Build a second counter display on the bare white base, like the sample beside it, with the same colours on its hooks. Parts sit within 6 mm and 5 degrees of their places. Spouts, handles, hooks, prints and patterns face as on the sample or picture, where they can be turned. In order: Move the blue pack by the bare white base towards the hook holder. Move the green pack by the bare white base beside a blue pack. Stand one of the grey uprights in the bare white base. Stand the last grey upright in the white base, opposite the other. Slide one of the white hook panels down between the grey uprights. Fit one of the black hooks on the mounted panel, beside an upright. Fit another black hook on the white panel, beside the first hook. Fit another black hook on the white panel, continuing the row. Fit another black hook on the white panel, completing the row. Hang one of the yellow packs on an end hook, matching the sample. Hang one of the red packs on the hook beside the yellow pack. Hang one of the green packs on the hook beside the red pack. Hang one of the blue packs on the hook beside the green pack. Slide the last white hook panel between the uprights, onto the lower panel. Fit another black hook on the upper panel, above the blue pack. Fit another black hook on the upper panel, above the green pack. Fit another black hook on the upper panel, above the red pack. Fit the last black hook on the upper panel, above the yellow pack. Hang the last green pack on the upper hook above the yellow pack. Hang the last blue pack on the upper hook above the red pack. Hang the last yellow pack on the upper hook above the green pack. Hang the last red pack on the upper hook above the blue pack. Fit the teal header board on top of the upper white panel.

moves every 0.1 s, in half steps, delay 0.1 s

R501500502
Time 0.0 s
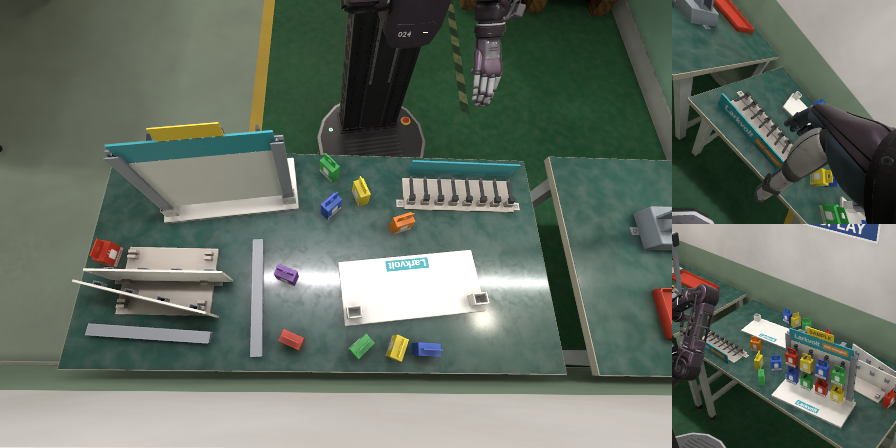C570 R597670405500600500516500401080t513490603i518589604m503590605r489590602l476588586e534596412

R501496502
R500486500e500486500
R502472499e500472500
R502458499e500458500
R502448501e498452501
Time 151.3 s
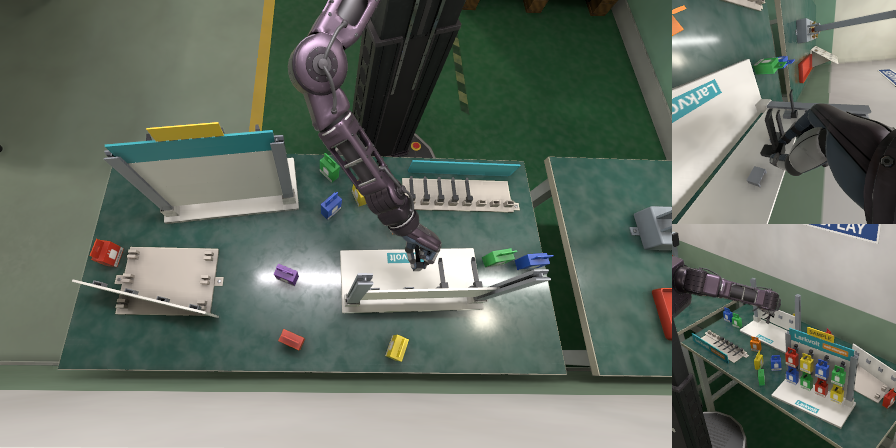C570 R552688291502576435600500503004t513527604i513549606m506538553r491535547l482535543e498615361

R486492462
R494496483
hold
R501498502501500502500
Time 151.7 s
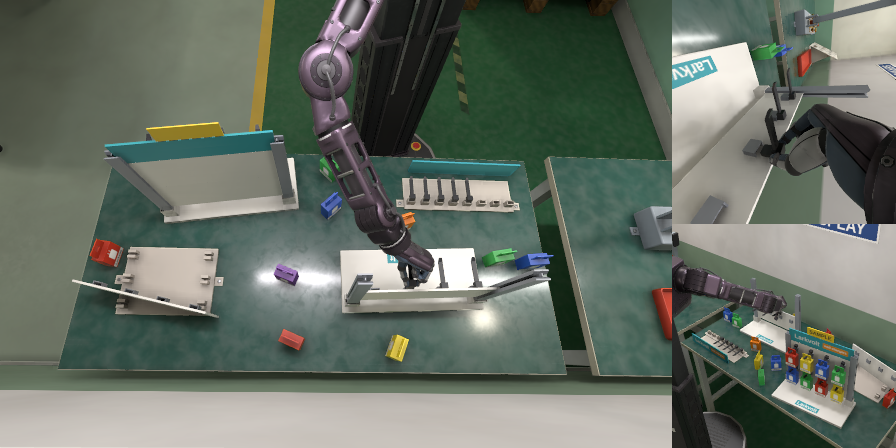C570 R549687284502576436600500503004t513527604i513549606m506538553r491535547l482535543e501617360

hold
hold
hold
R504498501499498496500
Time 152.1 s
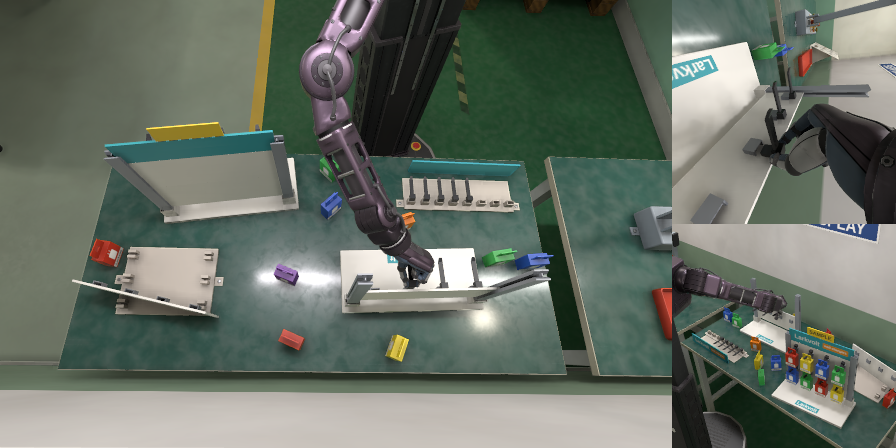C570 R549687284501577436600501503004t513527604i513549606m506538553r491535547l482535543e501616360

R504500501498498494500
R504504501498498494500
R501506498
R502510499
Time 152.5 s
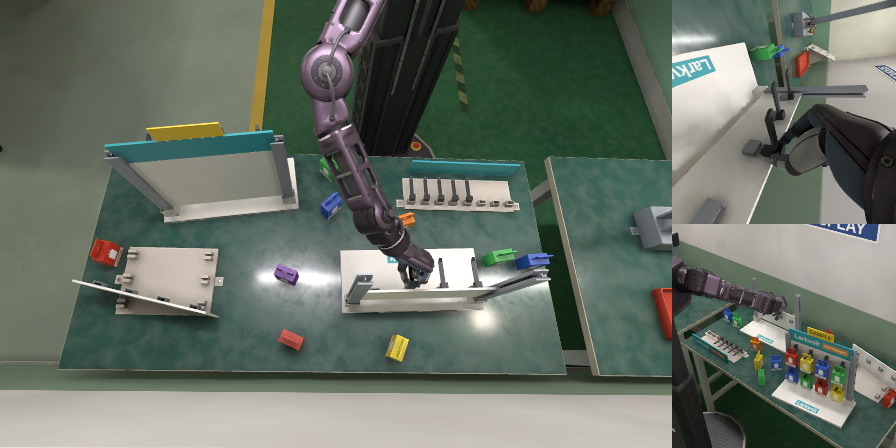C570 R550688284505576435600498504004t513527604i513549606m506538553r491535547l482535543e502619361

R502510499
R502510501
R502510501
R502510501
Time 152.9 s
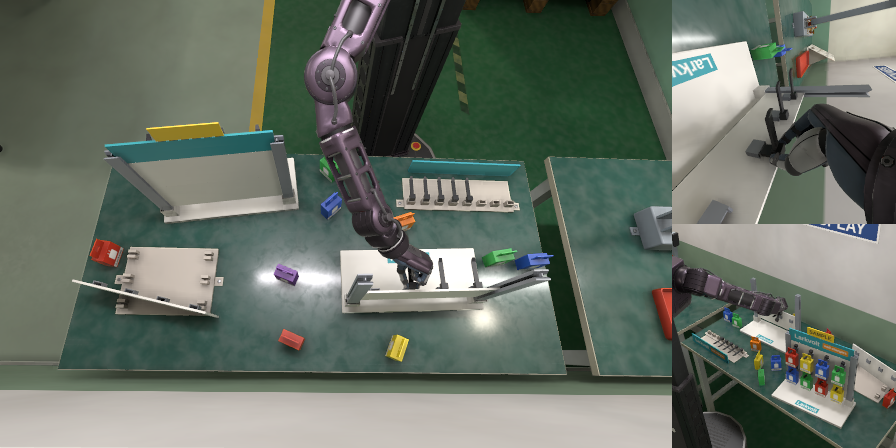C570 R550690284505576435600498504004t513527604i513549606m506538553r491535547l482535543e504621361

R502510501
R501510502
R501510502
R501510502
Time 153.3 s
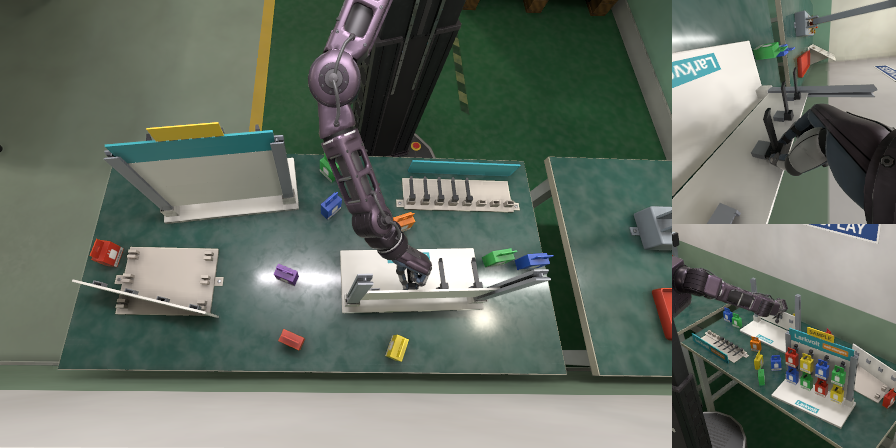C570 R550692284505576435600497504004t513527604i513549606m506538553r491535547l482535543e506623361

R502508501
R502506501
hold
R501500502
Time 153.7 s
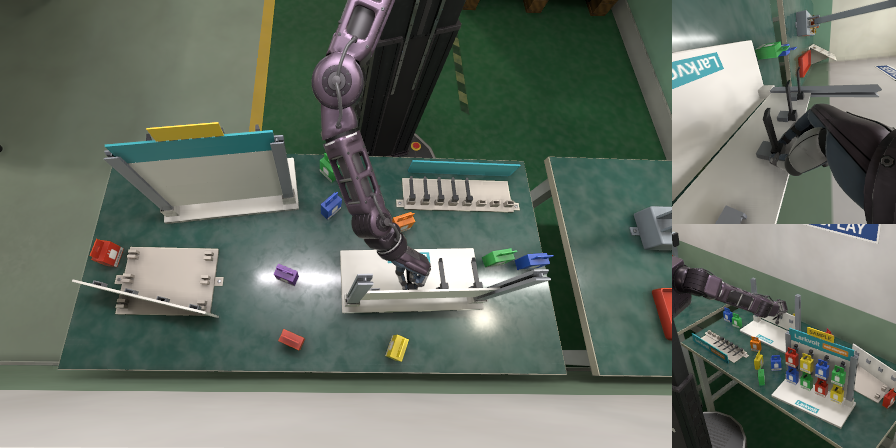C570 R550694284505576435600498504004t513527604i513549606m506538553r491535547l482535543e507624361

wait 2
Rt502512496i502487495
Rt501500500i500499500
Rt500498500i500502500
Rt500496500i500504500
Rt500492500i500509499m500500502r500500501l500500501
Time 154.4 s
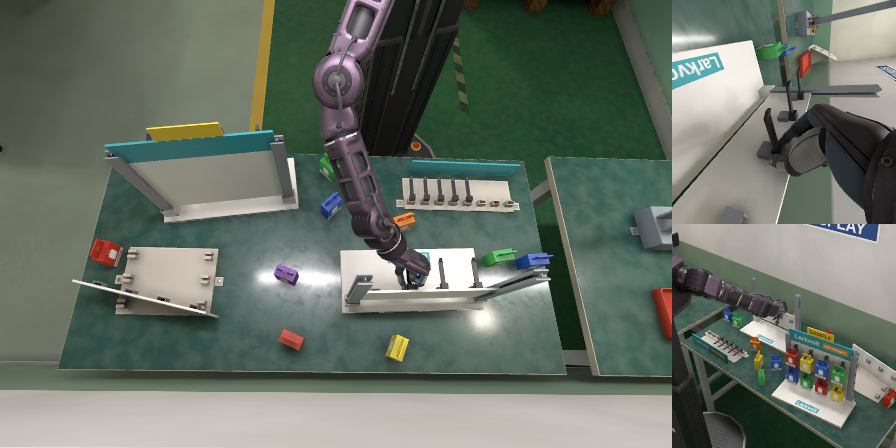C570 R550694284505576435600498504007t513525604i513552606m506538553r491535547l482535543e507624361

Rt500492500i500509499m500499505r500498503l500498504
Rt500494500i500505499m500499504r500499505l500499503
Rm499499506l501499505
R503488510t499500500i500499500m499500505r500500502
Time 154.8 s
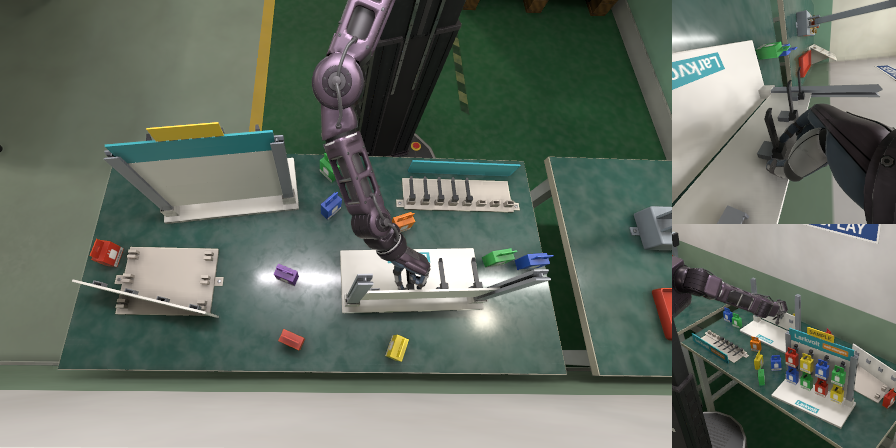C570 R550694284505576435600498504018t513518604i513559605m506537558r491534551l482534546e507624361

R500472523r500500502l501499503
R505462544t500503500l500499502
R522464567m500500501r500500502l500500501
R543478584r500500502l500500501
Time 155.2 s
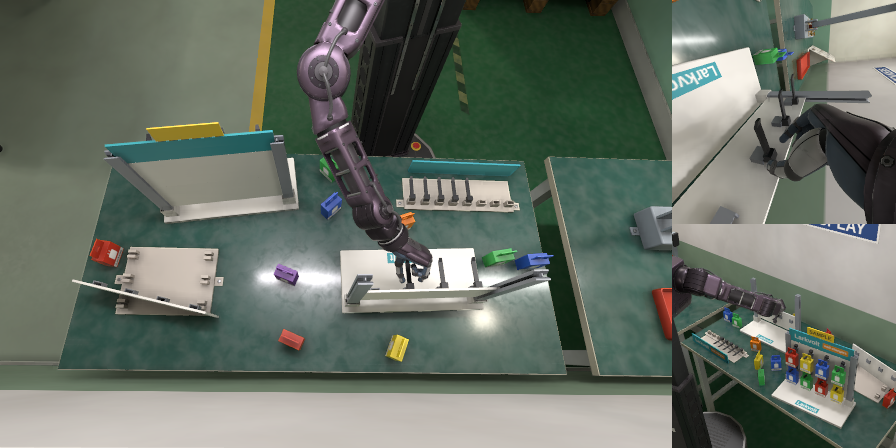C570 R551688291504576435600498504016t513519604i513559605m505537562r491534554l482533549e497617363

R560496594
R571512599500502500500
R572522601498502501500r500500501
R569528600499502502500e537502476
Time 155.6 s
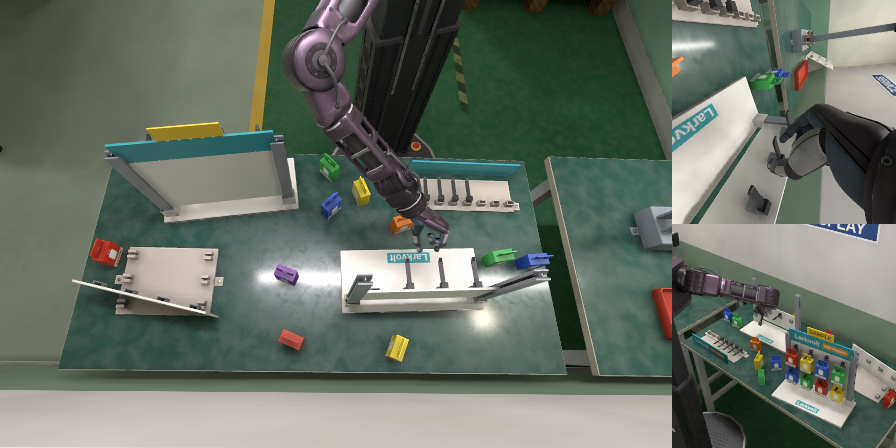C570 R564689309504575434600498503015t513520604i513559605m505537562r492534555l482533550e497609358

R569532598499502502500e542520485
R570536595e549536491
R572540593498502501500e553550498
R573542590498502501500
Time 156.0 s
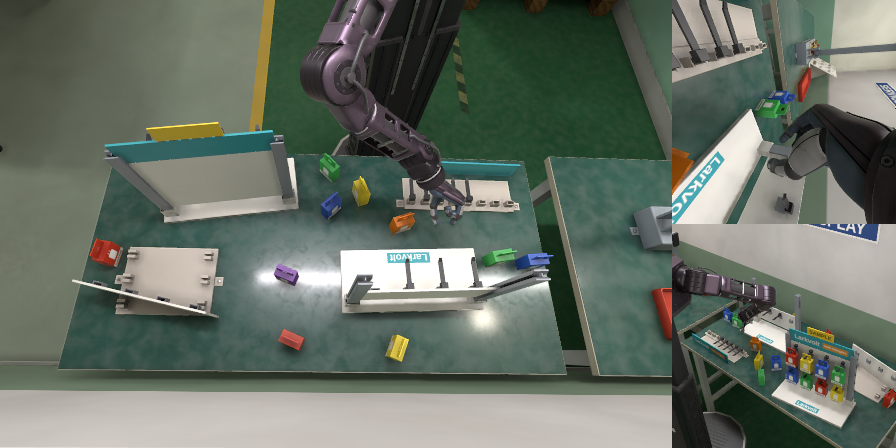C570 R577696328502575434600499502015t513520604i513559605m505537562r492534556l482533550e506615356

R575544588498502501500
R574546586499502502500
R574548584499502502500e574566528
R574548584498502501500e577562534
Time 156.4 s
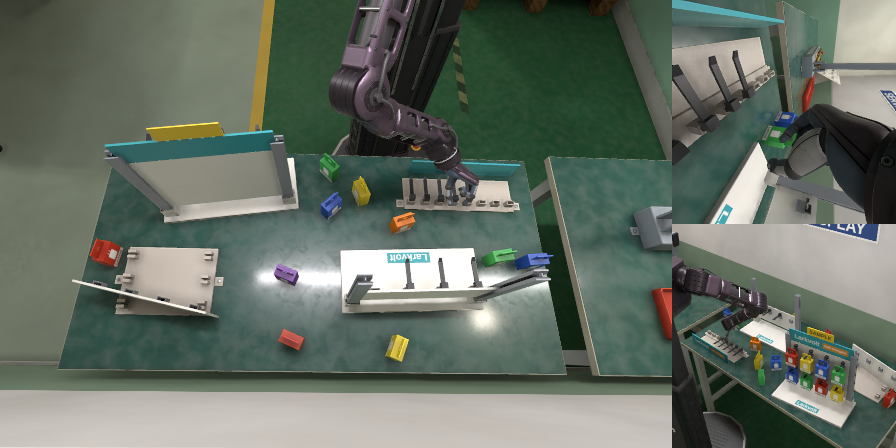C570 R592705344500574433600500500015t513520604i513559605m505537562r492534556l482533550e519628359

R570546579e574558539
R561540567
R546530550500502500500
R529518532
